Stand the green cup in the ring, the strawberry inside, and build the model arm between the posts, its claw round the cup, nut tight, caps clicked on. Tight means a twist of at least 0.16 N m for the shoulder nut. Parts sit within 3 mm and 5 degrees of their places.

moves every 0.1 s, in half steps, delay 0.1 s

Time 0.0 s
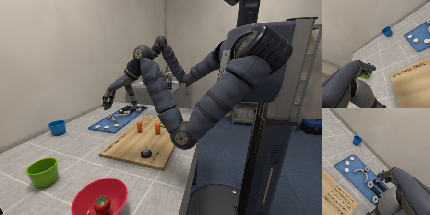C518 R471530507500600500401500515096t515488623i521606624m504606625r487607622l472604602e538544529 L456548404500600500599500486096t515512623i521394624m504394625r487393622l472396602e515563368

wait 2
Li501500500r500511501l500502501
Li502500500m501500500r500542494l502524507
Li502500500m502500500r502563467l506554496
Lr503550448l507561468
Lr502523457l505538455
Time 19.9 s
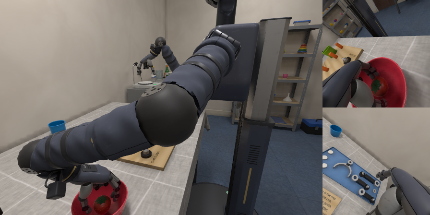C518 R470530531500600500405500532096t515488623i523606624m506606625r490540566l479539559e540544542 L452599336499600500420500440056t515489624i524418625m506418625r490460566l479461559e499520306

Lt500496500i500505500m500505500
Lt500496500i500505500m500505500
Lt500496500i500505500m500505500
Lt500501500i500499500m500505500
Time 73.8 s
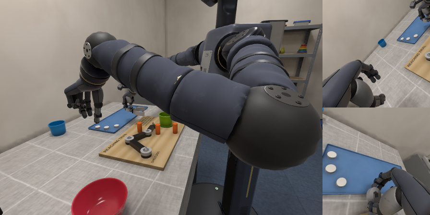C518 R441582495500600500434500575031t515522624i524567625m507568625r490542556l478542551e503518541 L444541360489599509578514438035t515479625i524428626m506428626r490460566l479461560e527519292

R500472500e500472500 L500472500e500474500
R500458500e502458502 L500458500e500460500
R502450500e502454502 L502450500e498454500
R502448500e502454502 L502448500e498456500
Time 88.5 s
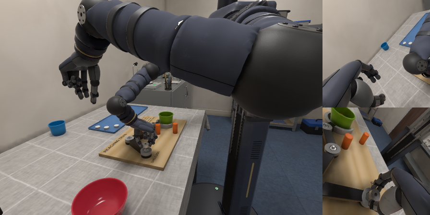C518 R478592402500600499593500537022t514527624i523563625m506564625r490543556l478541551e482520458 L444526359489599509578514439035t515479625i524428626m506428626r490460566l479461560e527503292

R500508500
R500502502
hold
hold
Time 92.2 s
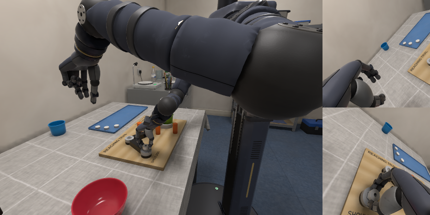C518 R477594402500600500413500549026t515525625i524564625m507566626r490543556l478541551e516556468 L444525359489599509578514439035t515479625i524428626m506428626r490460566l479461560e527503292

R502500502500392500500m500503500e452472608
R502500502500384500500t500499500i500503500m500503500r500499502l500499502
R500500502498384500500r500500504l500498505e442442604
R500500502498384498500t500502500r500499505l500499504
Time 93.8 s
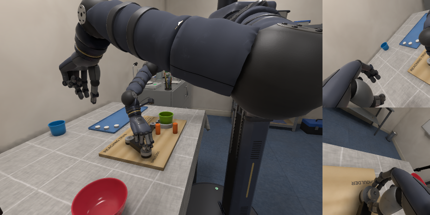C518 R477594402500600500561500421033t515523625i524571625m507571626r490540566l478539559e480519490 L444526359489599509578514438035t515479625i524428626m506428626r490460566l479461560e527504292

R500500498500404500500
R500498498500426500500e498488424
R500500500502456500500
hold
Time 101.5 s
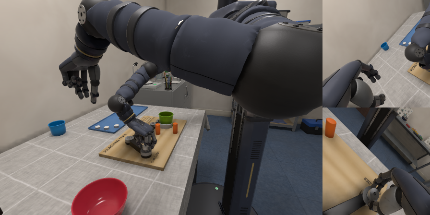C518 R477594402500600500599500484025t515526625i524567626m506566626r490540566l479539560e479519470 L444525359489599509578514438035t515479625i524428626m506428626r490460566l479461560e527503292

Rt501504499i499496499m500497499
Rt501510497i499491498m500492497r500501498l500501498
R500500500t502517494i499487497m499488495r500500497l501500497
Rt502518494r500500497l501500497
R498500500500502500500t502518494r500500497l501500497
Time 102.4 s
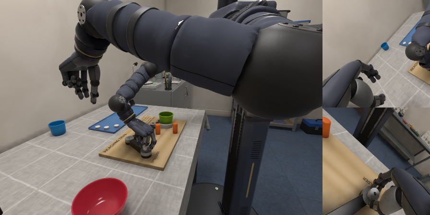C518 R477594402500600500596500472022t515529624i524565625m506565625r491540561l479539555e479519473 L444526359489599509578514438035t515479625i524428626m506428626r490460566l479461560e527504292

R500500502500606500500r500501497l500501498e507500598
R500500502498598500500
R500500502498584500500
R500500502500576500500r499501499l500501499e506492546
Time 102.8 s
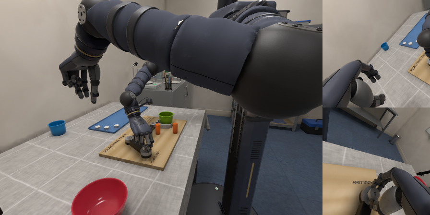C518 R477594402500600501554501416022t515529624i524565625m506565625r491541557l479540552e480519492 L444525360489599509578514438035t515479625i524428626m506428626r490460566l479461560e527503292

R502500500500574500500e523524544
R502500500500574500500e540556540
R500500500500576500500m500491497r500502499l500501499
R500500500500584500500
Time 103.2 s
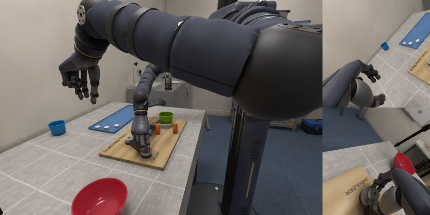C518 R478594402501600501501501400022t514528624i524565625m506565625r490541557l478541552e485524502 L444526359489599509578514438035t515479625i524428626m506428626r490460566l479461560e527504292

R500500500500594502500
R500500500502604502500
R498500498502612500500
R498500498502616500500e566576424
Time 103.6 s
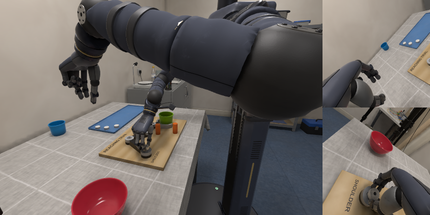C518 R478594402501600500438500422022t515528624i524565625m506565625r490543556l478542551e498541502 L444525359489599509578514438035t515479625i524428626m506428626r490460566l479461560e527504292

R498500500502618500500e551556407
R498500498502618500500
R498500498502618500500e549534382
R500500498502606500500e528514393
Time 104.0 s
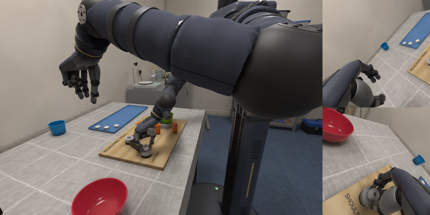C518 R478594402501600499400501497022t514527624i524564625m506564625r490543556l478542551e511555484 L444525359489599509578514438035t515479625i524428626m506428626r490460566l479461560e527504292

R500500498504586501500e498492418
R500500498504556499500e485484446
R500498498502526498500
Rt504520494i498492497
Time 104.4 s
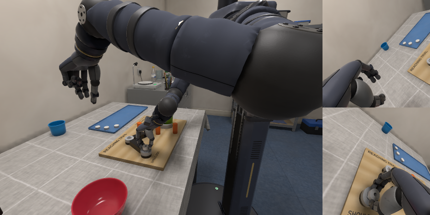C518 R478594402500600500418500557022t513527624i524564625m506564625r490543556l478542551e514555467 L444525359489599509578514438035t515479625i524428626m506428626r490460566l479461560e527504292

hold
hold
R500498500500496498500t502510498i499496499m500496499e489496504
R500498500500488500500t499500500i500499500m500499500e477490513
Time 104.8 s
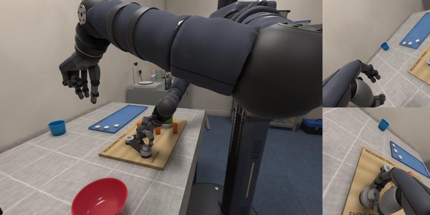C518 R478594402500600500419500559022t514527624i524564625m506564625r490543556l478542551e513555465 L444525359489599509578514438035t515479625i524428626m506428626r490460566l479461560e527503292

R500498500500462500500t500498500i500501500m500501500
R500498500500432500500t499497500i500502500m500503500
R500500500500408500500t500497500i500504500m500504500
R502500502500392500500e451462602
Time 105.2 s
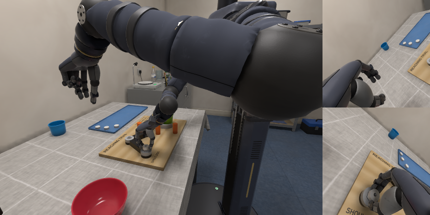C518 R477594402500600500406500534027t513524624i524565625m506566626r490543556l478542551e508553473 L444525359489599509578514439035t515479625i524428626m506428626r490460566l479461560e527504292

R502500502500386498500
R502500502500384498500t501500500i500502500m500502500r500499504l500498503e448434597
R502500502498384500500l500499503
R500500502498386500500r500498507l501498506e441410563
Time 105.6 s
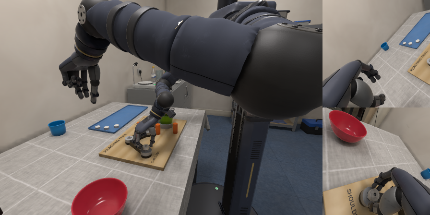C518 R478594402500600501411501454032t514523624i524569625m506569626r490543557l478542551e497542494 L444525359489599509578514439035t515479625i524428626m506428626r490460566l479461560e527503292

R500500502498396498500r500500504l500499504
R498500502498408498500t501500500m501500500r500501503l500500503
R498500500498418498500r500500502l500500502
R498498500498432498500
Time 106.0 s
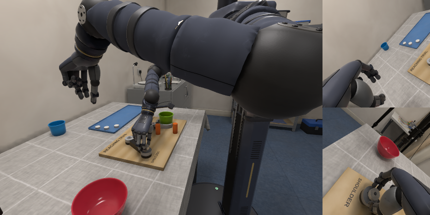C518 R478594402500600501469501405033t514523624i524570625m506570626r490542563l478540557e485523502 L444526359489599509578514439035t515479625i524428626m506428626r490460566l479461560e527503292

R496498501498446500500
R496498501500450500500r500499501l501500501
R496500499500450500500e493492478
R498500498500440500500r500499501e514548491
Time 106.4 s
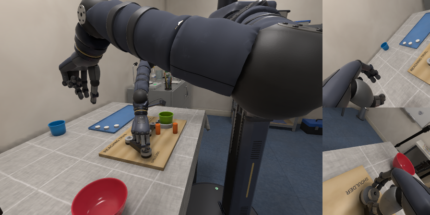C518 R477594402500600501514501401033t515523624i524570625m507570626r490541565l478540559e476507495 L444526359489599509578514439035t515479625i524428626m506428626r490460566l479461560e527503292

R502500500500430498500l500499501e524574485
R502498500500422498500r500500501
R500500500500408500500
R498500498500396502500
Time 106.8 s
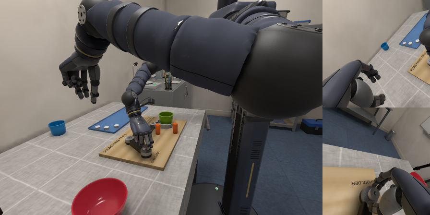C518 R477594402500600501559500420033t515523624i524570625m507570626r490540566l479539560e479517490 L444525360489599509578514438035t515479625i524428626m506428626r490460566l479461560e527504292

R499500496500404500500
R498500498500422500500e500490418
R500500500500452500500
hold
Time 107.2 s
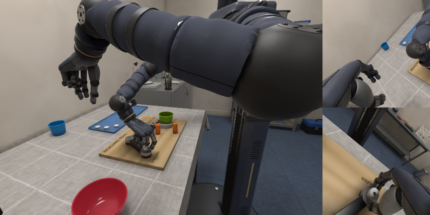C518 R477594402501600499597499475033t515523624i524570625m507570626r490540566l479539560e479518472 L444526359489599509578514439035t515479625i524428626m506428626r490460566l479461560e527503292

hold
R500500502502500502500
hold
hold
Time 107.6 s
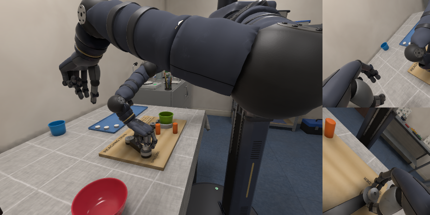C518 R477594402500600500599500483033t515523624i524570625m507570626r490540566l479539560e479517469 L444526360489599509578514438035t515479625i524428626m506428626r490460566l479461560e527503292

Rt500502500i500498500m500497500
R500500500t500505500i500495500m500494500
hold
R500502500t500504500i500498500m500499499
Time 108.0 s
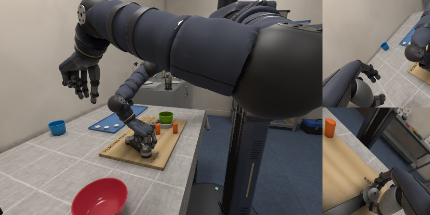C518 R477594402500600500599500483029t515525624i524568625m507568626r490540566l479539560e479517469 L444526359489599509578514438035t515479625i524428626m506428626r490460566l479461560e527503292

Rt500501500m500497499
Rt501508498i499495499m499494498r500500499l500501498
Rt501516496i499491498m499490497r500500497l501500497
Rt502519494i499489497m499489496l501500497
Rr500500497l501501497
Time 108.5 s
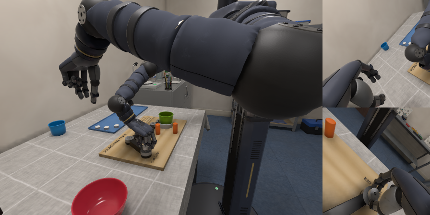C518 R477594402500600500599500483023t515528624i524566625m506566625r490540564l479539558e479517469 L444525359489599509578514438035t515479625i524428626m506428626r490460566l479461560e527503292

R498500500500502500500t502519494i498489497m500489496r500500497l501500497
R498500500500508500500r500500497l500500498
R500500500500532500500r500500497l500500498
R500500502500562500500r500500497l500500498
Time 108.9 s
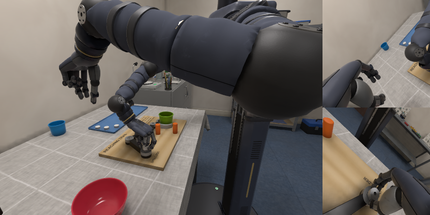C518 R477594402500600500598500478022t515528624i524566625m506565625r491540561l479539555e479518470 L444525359489599509578514438035t515479625i524428626m506428626r490460566l479461560e527503292

R500500502500590500500e501502590
R500500502500606500500r499501498l500501498
R500500502498598500500
R500500502498582502500e501484562
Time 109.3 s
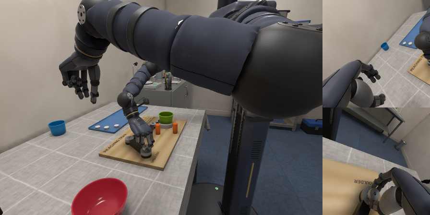C518 R477594402500600501563501422022t515528624i524566625m506565625r490540558l479540552e479518487 L444525360489599509578514438035t515479625i524428626m506428626r490460566l479461560e527503292

R500500502500574502500r500501499l500501499
R500500500500570500500e512504539
R502500500500568498500e534546542
R502500500500570500500r500501499
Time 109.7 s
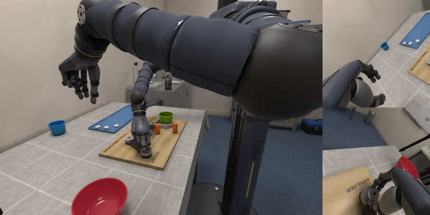C518 R478594402500600501513501401022t515528624i524566625m506565625r490541557l478541551e480516498 L444525359489599509578514439035t515479625i524428626m506428626r490460566l479461560e527503292

R500500500500574500500
R500500500500586500500
R500500500500598502500
R500500500500606502500
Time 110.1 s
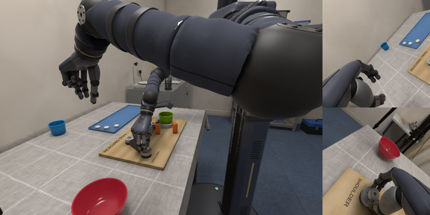C518 R478594402501600500455501411022t515528624i524565625m506565625r490542556l478541551e490531503 L444526359489599509578514438035t515479625i524428626m506428626r490460566l479461560e527504292

R500500500502612500500
R498500498502616500500e555570416
R498500498502618500500e545552399
R498500498502618500500
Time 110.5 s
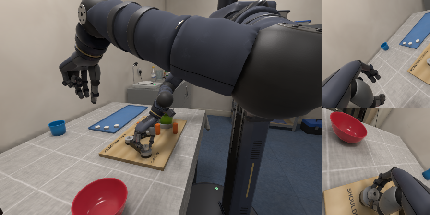C518 R478594402501600499404501473022t515527624i523565625m506564625r490542556l478541551e505549493 L444525359489599509578514438035t515479625i524428626m506428626r490460566l479461560e527504292

R500500498502614500500i499491497m499492497r500501500e546532383
R500500498504598501500e518506401
R500500498504576499500e496488427
R500500498502544498500
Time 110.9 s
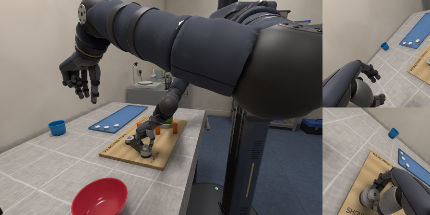C518 R478594402500600499412500548022t514527624i524564625m506564625r490543556l478541551e513556471 L444525359489599509578514438035t515479625i524428626m506428626r490460566l479461560e527504292

R500498500
Rt504521494
hold
Rt503517495i499493498m500493497
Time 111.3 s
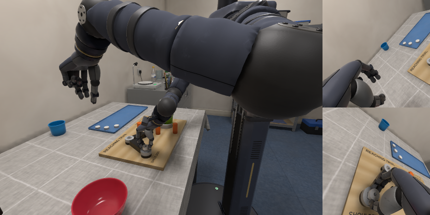C518 R478594402500600499419500559022t514527624i524564625m506564625r490543556l478541551e513554466 L444525359489599509578514438035t515479625i524428626m506428626r490460566l479461560e527503292

R500500498500498500500t501507498i500497499m500497499e489494502
R500498498500490500500t500499500i500501500m500501500e477490509
R500498500500464500500t500498500i500502500m500502500e470486534
R500498500500436500500t500497500i500503500m500503500
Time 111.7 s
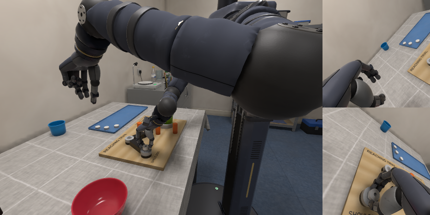C518 R478594402500600500416500554025t514526624i524565625m505566626r490543556l478541551e510553467 L444526359489599509578514438035t515479625i524428626m506428626r490460566l479461560e527504292

R500500502500410500500t500497500i500504500m500503500
R502500502500392500500
R502500502500386500500i500501500e448450603
R502500502500384498500m500502500r500499502l500499501
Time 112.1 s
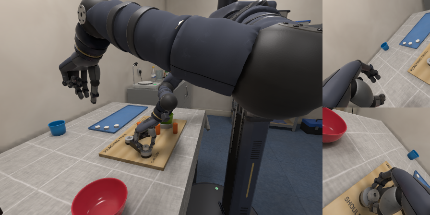C518 R478594402500600500401500487032t514522624i524569625m505569626r490543556l478541551e502548484 L444525359489599509578514438035t515479625i524428626m506428626r490460566l479461560e527503292

R500500502500384498500t501500500i500501500r500498504l501497503e445422584
R500500500498386500500m501501500r500499503l500498505
R500498502498396498500t501501500r500499506e441404536
R502498502498406498500l500500502
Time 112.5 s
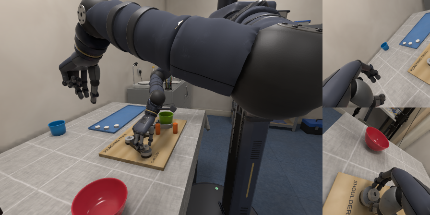C518 R478594402500600501445501417033t515522624i524570625m506570626r490541560l478539555e491533500 L444525359489599509578514439035t515479625i524428626m506428626r490460566l479461560e527504292

R500498500498416498500r500499505l501500502
R498500500498434498500r500500502
R496498499498448500500r500500502l500500502e458416458
R496500501498454500500l500500502
